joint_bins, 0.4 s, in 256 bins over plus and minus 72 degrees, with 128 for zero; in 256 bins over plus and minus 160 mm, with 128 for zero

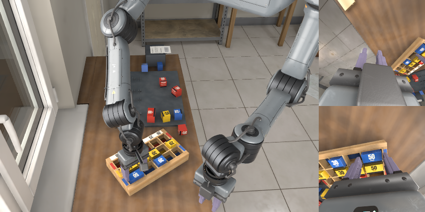R joints 48 10 -90 50 -55 -25 -134, 449 -85 69, 0 0 -100, 97 -24 0, 62. L joints 5 -2 1 92 -21 -97 20, 460 214 204, 0 0 -100, 0 -100 0, 30. Torso joints 622. Base. Camera 895 374 946, -59 -46 -66, -63 78 1

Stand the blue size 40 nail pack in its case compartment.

126 149 130 166 123 117 144 161 128 128 128 128 128 128 128 82 128 128 128 128
